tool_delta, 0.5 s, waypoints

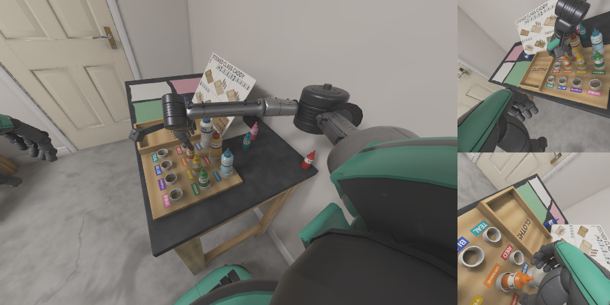R -121 371 411, 22 96 15, -44 -4 90, 52, tips 15 13 125, 21 80 125, 4 80 125, -13 80 121, -27 83 109. L -348 240 176, 0 100 1, -18 1 -98, 42, tips 15 -18 125, 22 -75 126, 4 -75 125, -12 -75 122, -28 -78 109. Base. Head -35 40. Camera 486, 5 71 70, 100 -7 0

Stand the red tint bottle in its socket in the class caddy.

R466500408501501500501t500500500i500500500m500500500r500500500l500500500 Lt500500500i500500500m500500500r500500500l500500500 B500500500
